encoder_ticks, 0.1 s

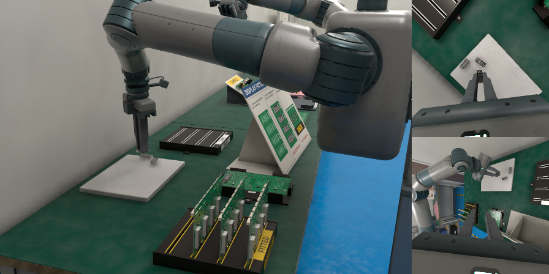R joints 111 64 -93 113 -45 67 46, 509 -198 368, -1 71 -71, 1 -71 -71, 30. L joints 102 5 -124 74 -65 57 121, 687 -28 78, 3 -10 -99, -89 45 -7, 15. Torso joints 668. Base. Camera -68 1005 516, 44 -85 -30, -89 -46 1
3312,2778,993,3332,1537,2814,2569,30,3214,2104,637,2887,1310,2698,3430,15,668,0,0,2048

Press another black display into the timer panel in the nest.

3313,2777,993,3331,1537,2815,2570,30,3224,2153,661,3008,1272,2722,3164,0,667,0,0,2048
